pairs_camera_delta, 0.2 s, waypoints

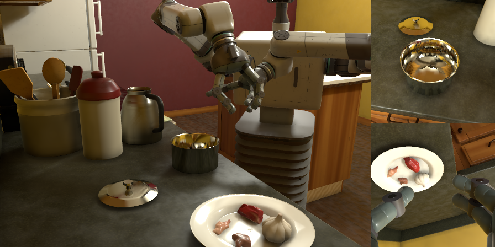R 136 -45 840, 26 94 -24, 96 -22 15, 42, tips 0 -30 146, 12 29 147, -12 29 147. L 118 -66 1039, -76 56 -33, -53 -25 81, 126, tips 0 93 134, 12 -92 135, -12 -92 135. Camera 410, -1 -96 -29

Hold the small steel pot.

R: position x=+1 y=+19 z=+6 rotation rx=+0.0 ry=-0.1 rz=+0.1 grip=+1 thumb thumb_x=+0 thumb_y=+0 thumb_z=+0 index index_x=+0 index_y=+0 index_z=+0 middle middle_x=+0 middle_y=+0 middle_z=+0 | L: position x=+1 y=+18 z=+6 rotation rx=-0.1 ry=-0.1 rz=+0.1 thumb thumb_x=+0 thumb_y=-1 thumb_z=+0 index index_x=+0 index_y=+0 index_z=+0 middle middle_x=+0 middle_y=+0 middle_z=+0
